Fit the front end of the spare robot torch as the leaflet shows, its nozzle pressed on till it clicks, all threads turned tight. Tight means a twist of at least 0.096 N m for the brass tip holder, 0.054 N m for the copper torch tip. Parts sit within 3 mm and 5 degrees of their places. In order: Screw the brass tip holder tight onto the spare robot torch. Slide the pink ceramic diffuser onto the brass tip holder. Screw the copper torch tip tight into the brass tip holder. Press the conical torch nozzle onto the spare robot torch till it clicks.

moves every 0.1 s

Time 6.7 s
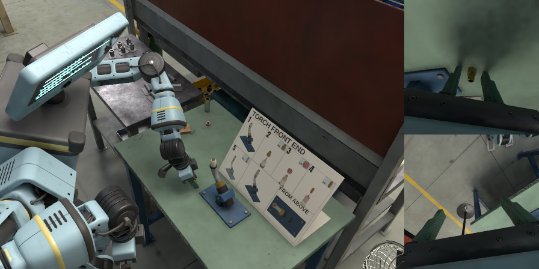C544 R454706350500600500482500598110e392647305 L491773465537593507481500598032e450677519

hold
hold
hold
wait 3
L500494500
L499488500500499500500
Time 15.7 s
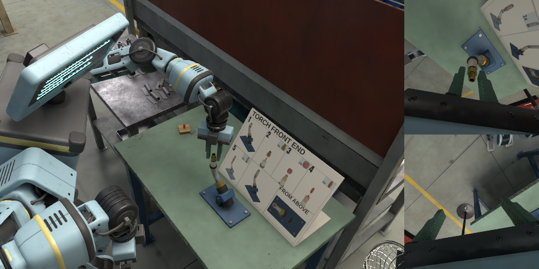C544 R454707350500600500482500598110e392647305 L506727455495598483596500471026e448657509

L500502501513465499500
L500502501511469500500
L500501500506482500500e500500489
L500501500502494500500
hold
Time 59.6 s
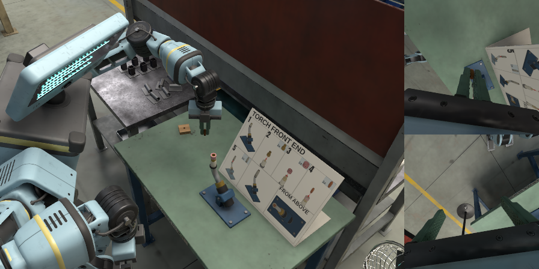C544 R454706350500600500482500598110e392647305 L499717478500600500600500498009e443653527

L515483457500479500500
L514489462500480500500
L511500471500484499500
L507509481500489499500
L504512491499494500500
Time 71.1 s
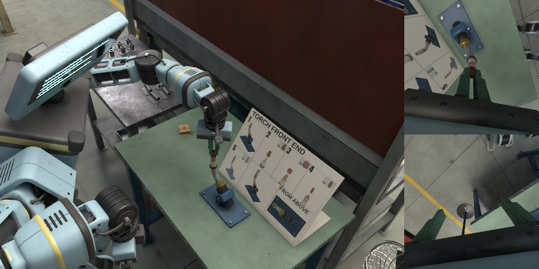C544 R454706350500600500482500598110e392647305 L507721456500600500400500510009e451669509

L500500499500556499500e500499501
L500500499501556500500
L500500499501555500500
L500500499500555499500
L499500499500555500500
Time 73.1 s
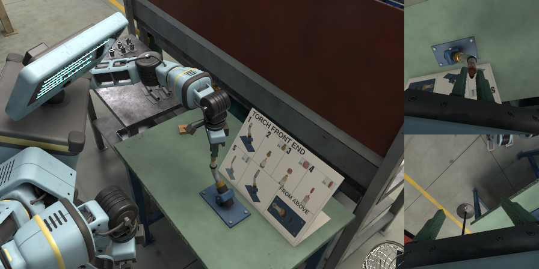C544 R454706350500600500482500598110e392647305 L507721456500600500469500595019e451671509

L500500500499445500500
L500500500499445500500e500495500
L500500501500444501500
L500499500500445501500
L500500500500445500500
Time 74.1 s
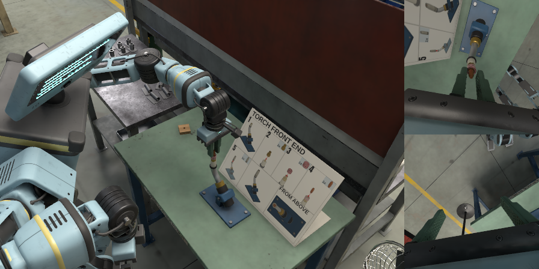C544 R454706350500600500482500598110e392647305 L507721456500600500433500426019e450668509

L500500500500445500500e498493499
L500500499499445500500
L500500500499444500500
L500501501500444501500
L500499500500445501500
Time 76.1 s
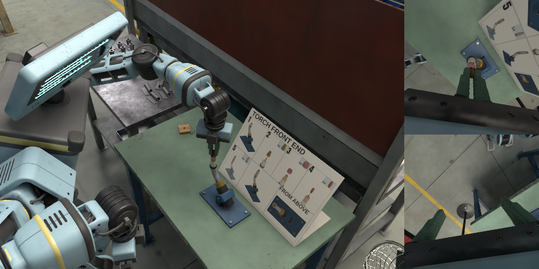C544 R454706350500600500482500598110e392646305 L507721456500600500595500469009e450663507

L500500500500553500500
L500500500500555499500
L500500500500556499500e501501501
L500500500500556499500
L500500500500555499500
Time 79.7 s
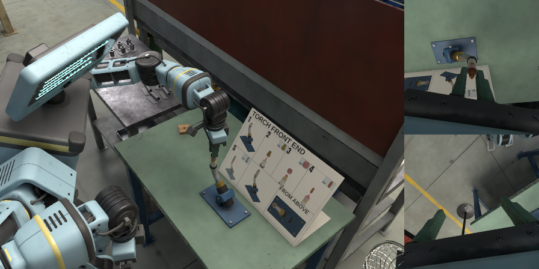C544 R454706350500600500482500598110e392647305 L507721456500600500460500592019e451670509

L500500500500444500500
L500499500499444500500
L500499500499445500500
L500500500500445500500
L500501500500445501500
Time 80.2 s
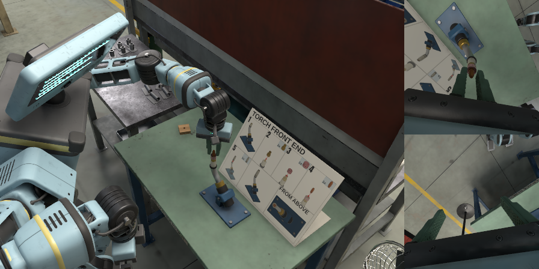C544 R454706350500600500482500598110e392647305 L507721456500600500402500521019e451669509

L500500500499445500500e500494499
L500500500499444500500
L500500500500444500500
L500501500500445500500
L500499499499445500500
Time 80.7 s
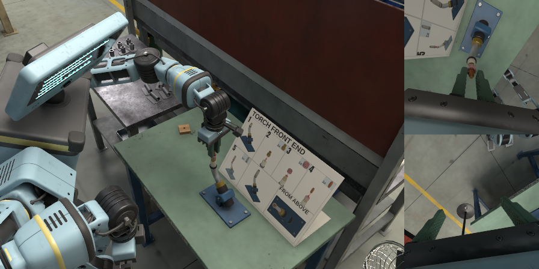C544 R454707350500600500482500598110e392647305 L507721456500600500433500426019e450667508

L500500500499445500500
L500500501500445501500
L500500500500444501500
L500500500500444500500
L500500500500445500500
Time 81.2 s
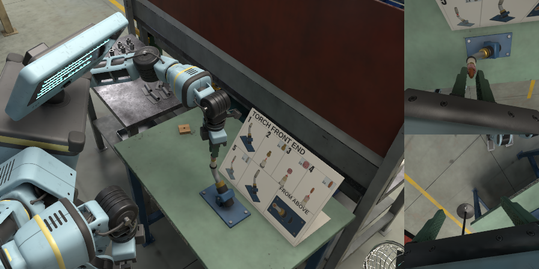C544 R454706350500600500482500598110e392647305 L507721456500600500531500405019e450665508

L500500500500445500500
L500500500500445500500e498491497
L500500500499445500500
L500500500499450500500
L500500500500470501500
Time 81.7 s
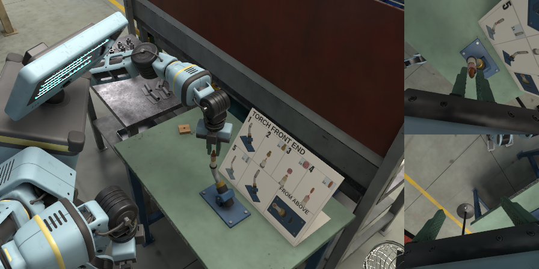C544 R454706350500600500482500598110e392646305 L507721456500600500599499486019e449662507

L500500500500490500500
hold
L500500500500500500481
hold
hold
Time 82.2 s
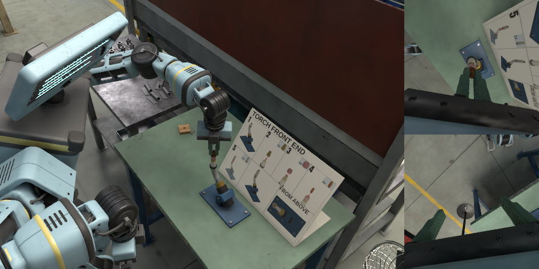C544 R454706350500600500482500598110e392647305 L507721456500600500600500495009e449662507

hold
L500500500500506500500
L500500500500526500500
L500500500500545500500
L500500500500553500500
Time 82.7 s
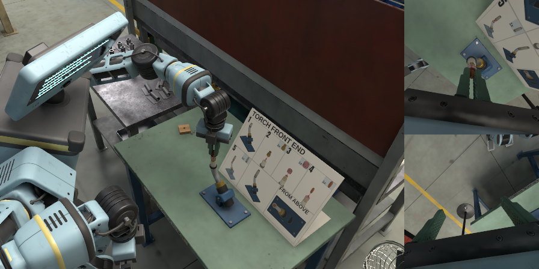C544 R454706350500600500482500598110e392647305 L507721456500600500595500469009e450663508

L500500500500555500500
L500500500501556500500
L500500500500555499500
L500500500500555499500
L500500500500556500500
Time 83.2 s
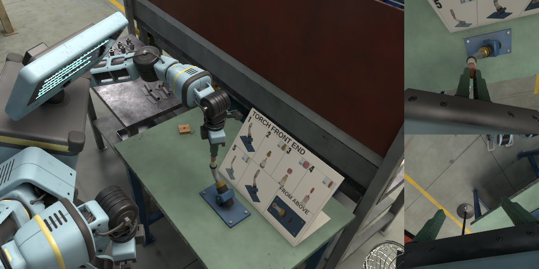C544 R454706350500600500482500598110e392647305 L507721456500600500522500402009e450666508

L500500500500556500500
L500500500500555499500
L500500500500555499500
L500500500500555500500
L500500500500555500500
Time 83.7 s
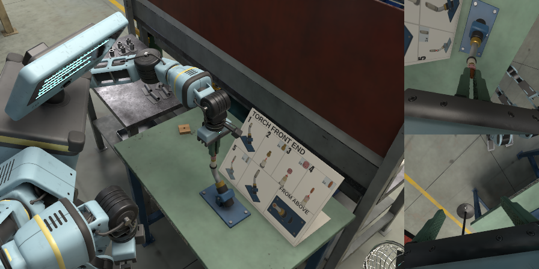C544 R454706350500600500482500598110e392647305 L507721456500600500419500441009e451668509

L500500500500556499500
L500500500500556499500
L500500500501555499500
L500500500501555500500
L500500500500555500500
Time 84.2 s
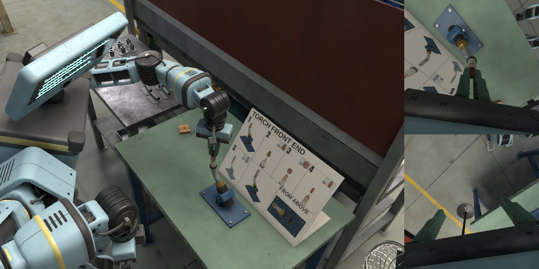C544 R454706350500600500482500598110e392647305 L507722456500600500408500540009e451670509

L500500500500555500500
L500500500500556499500e501499500
L500500500500556499500
L500500500501555499500
L500500500501555500500
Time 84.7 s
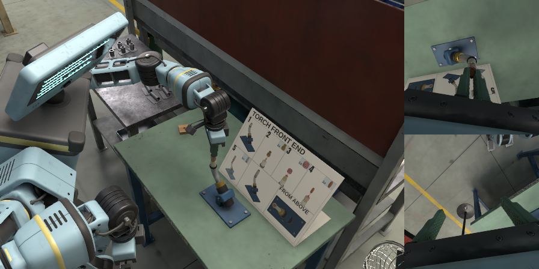C544 R454707350500600500482500598110e392647305 L507722456500600500479500598009e451671509

L500500500500550500500
L500500500500530500500
L500500500500510500500
hold
hold
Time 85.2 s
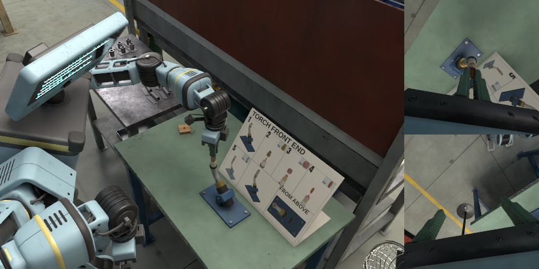C544 R454706350500600500482500598110e392647305 L507722456500600500536500593009e451671509

L500500500500500500510
hold
hold
hold
L500499500500495500500
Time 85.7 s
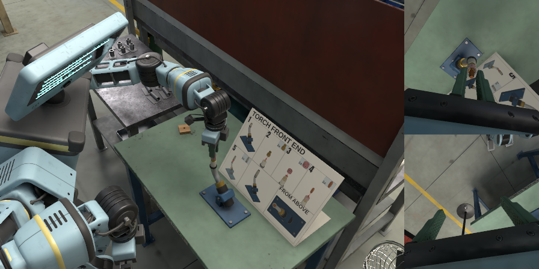C544 R454706350500600500482500598110e392647305 L507722456500600500536500593019e451671509

L500499500500475500500
L500500500500454500500
L500501500500446500500
L500500500500445500500
L500500500499445500500
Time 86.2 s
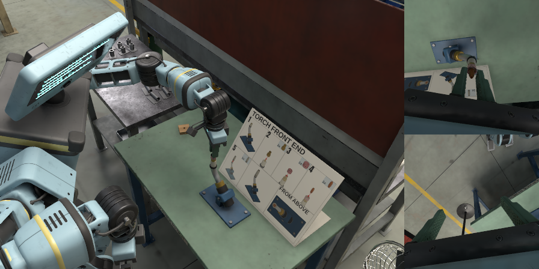C544 R454706350500600500482500598110e392647305 L507721456500600500460500592019e451671509

L500500500499445500500
L499500500500444501500e499495499
L499500499500444501500
L500500499500445500500
L501500500500445500500
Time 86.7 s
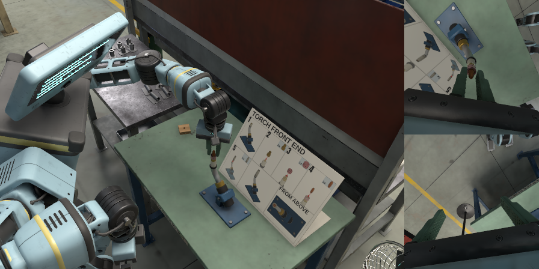C544 R454706350500600500482500598110e392647305 L507722456500600500401500511019e451669508

L500500501499445500500
L500500500499445500500
L500500500500444500500
L500500500500444500500
L500500500500445500500
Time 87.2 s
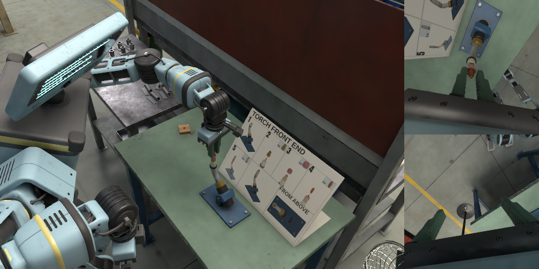C544 R454706350500600500482500598110e392647305 L507722456500600500441500419019e451668509

L500500500500445500500
L500500500499445500500e499492499
L500500500499445500500
L500500500500444501500
L500500500500444501500
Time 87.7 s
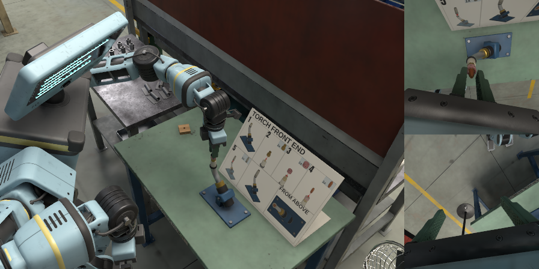C544 R454706350500600500482500598110e392646305 L507722456500600500540500409019e450665508

L500499500500445500500
L500500500500445500500
L499501500499445500500
L500500500500450500500
L500499500500470500500
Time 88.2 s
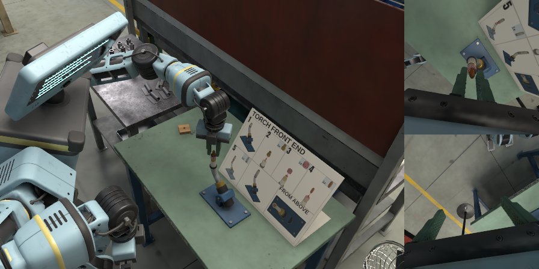C544 R454706350500600500482500598110e392647305 L507722456500600500599500486019e450663507

L500500500500490500500
hold
L500500500500500500481
hold
hold
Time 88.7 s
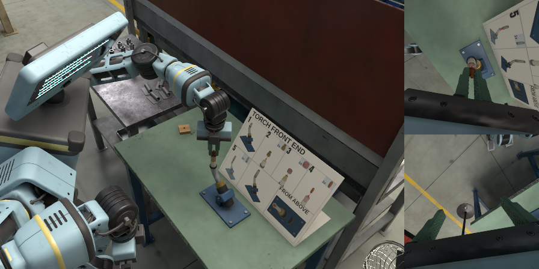C544 R454706350500600500482500598110e392647305 L507721456501600500600499495009e449662507

hold
L500500500500505500500
L500500500500524500500
L500500500500543500500
L500500500500551500500
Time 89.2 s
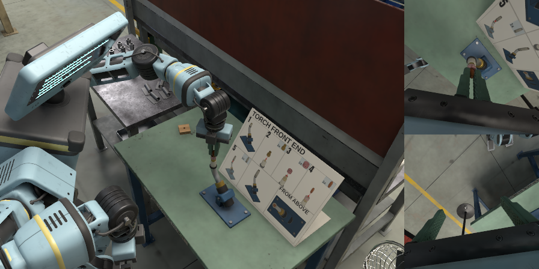C544 R454706350500600500482500598110e392646305 L507721456500600500592500462009e450663508

L500500500500552500500
L500500500500552500500
L500500500500552499500
L500500500500552499500
L500500500501552500500
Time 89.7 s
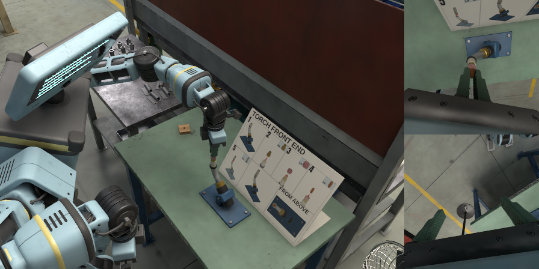C544 R454706350500600500482500598110e392646305 L507722456500600500529500404009e450666509

L500500500501552500500
L500500500500553499500
L500500500500553499500
L500500499500552500500
L500500499500552500500
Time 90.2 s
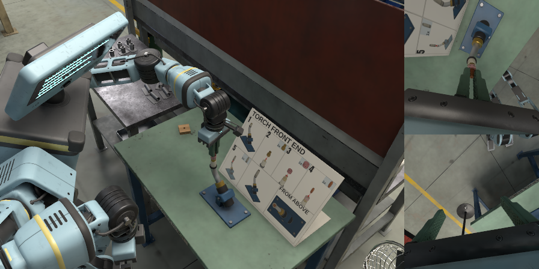C544 R454706350500600500482500598110e392646305 L507722456500600500428500430009e451668509

L500500499500552500500
L500500499500552500500
L500500499500552499500e500499501
L500500499500552499500
L500500499500552500500
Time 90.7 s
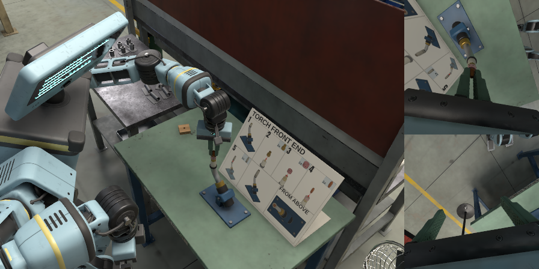C544 R454706350500600500482500598110e392647305 L507722456500600500402500521009e451669509

L500500499500553500500
L500500499500553499500
L500500499500552499500
L500500500500552500500
L500500500500552500500
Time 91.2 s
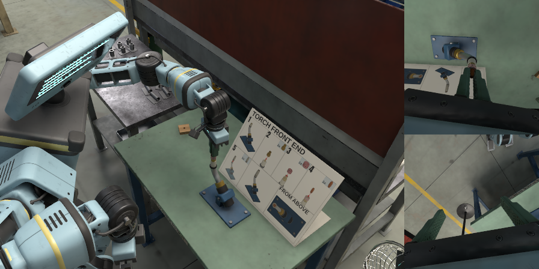C544 R454706350500600500482500598110e392647305 L507722456500600500464500593009e451671509

L499500500501552499500
L500500500501553499500
L500500500500548500500
L500500500500528500500
L500500500500509500500
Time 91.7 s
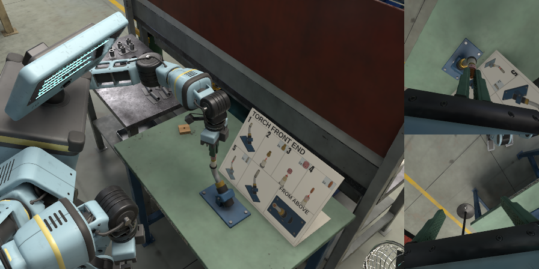C544 R454706350500600500482500598110e392647305 L507722456500600500544500590009e451672509

hold
hold
L500500500500500500513
hold
hold
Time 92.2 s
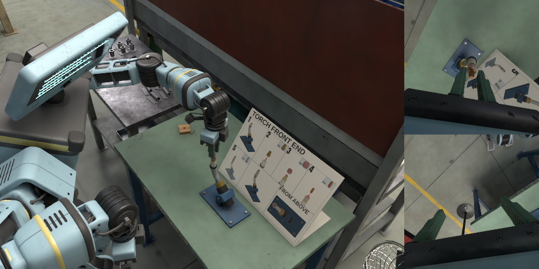C544 R454706350500600500482500598110e392647305 L507722456500600500545500589022e451672509

hold
L500498500
L500493500
L500487500
L500482500
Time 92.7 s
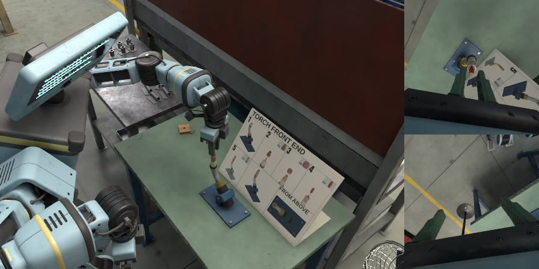C544 R454706350500600500482500598110e392647305 L507719456500600500545500589022e451670509

L500479504500499500526
L499478520500495500500
L498481538500490500500
L498491549500484500500
L498501553500480501500e491497543
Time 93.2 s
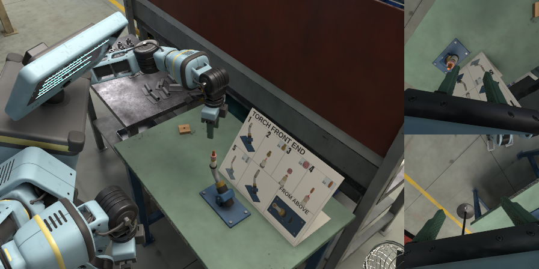C544 R454706350500600500482500598110e392647305 L506709473501600500528500596048e449665520

L498507554500478501500
L498509553500478500500
L498511553500478500500
L498512553500478501500
L498512553500478500500
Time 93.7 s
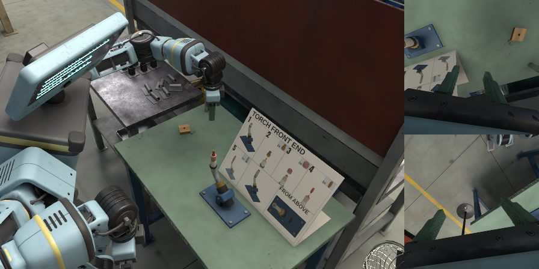C544 R454706350500600500482500598110e392647305 L504715502500600500486500599048e441668543

L498513552500478500500
L498514552500478500500
L498514552500479500500
L498514552500479500500
L498515552500478500500
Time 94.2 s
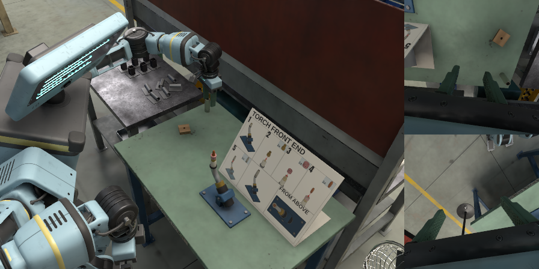C544 R454706350500600500482500598110e392647305 L502723531500600500447500585048e432672558

L499516552500478500500e486505517
L499516552500478500500
L498517551500478500500
L498519551500478500500
L499520550500478500500
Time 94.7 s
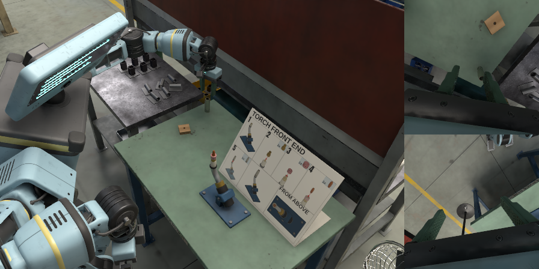C544 R454706350500600500482500598110e392647305 L501733560500600499417500556048e425677566

L499522548500478500500
L499524543500478500500
L499524535501480500500
L500524523501484500500
L500522513500488500500
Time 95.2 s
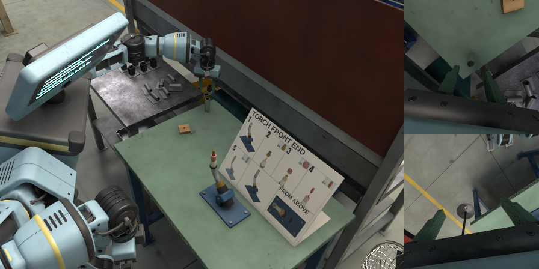C544 R454706350500600500482500598110e392647305 L500746578500600500403500522048e424683566

L500517505
L500511501
hold
L500501500
hold
hold
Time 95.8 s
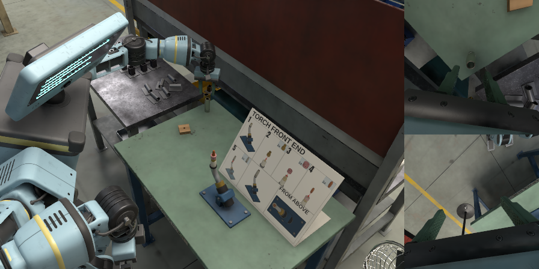C544 R454706350500600500482500598110e392647305 L500750579500600500402500519048e425686566

L500509498
L501519496
L501525496
L502524498
L501524499
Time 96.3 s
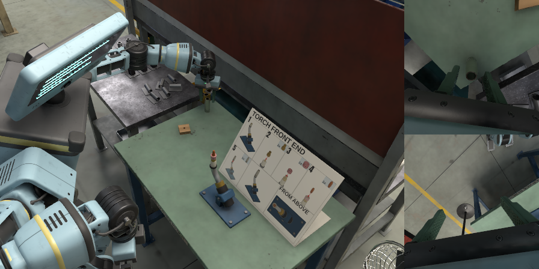C544 R454706350500600500482500598110e392647305 L501760578500600500402500520048e426690564

L500522499
L500518500
L500513500
L500509500
L500506500
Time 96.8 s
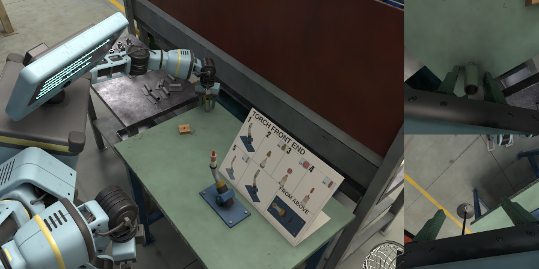C544 R454706350500600500482500598110e392647305 L500768578500600500402500520048e427695562

hold
hold
L500500500500499500460
L500500500500499500460
L500500500500500500462
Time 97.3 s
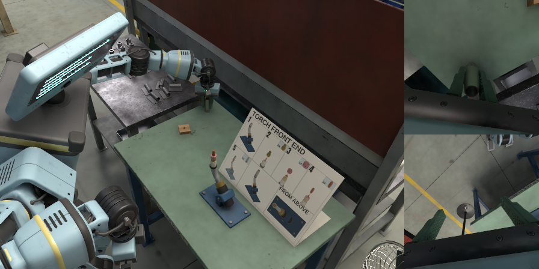C544 R454706350500600500482500598110e392647305 L500769578500600500402500519025e428695562

hold
hold
hold
L500494500
L500486498
L500475490
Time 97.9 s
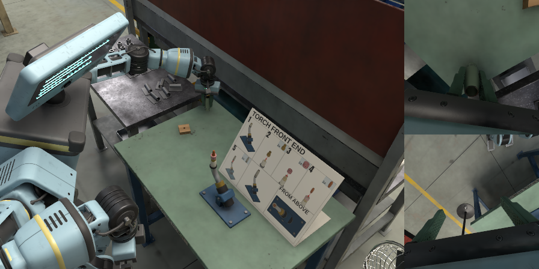C544 R455706350500600500482500598110e392647305 L500765577500600500402500519025e427694563

L500466480e494479509
L501463469e496477507
L501466461
L501470456
L501470455
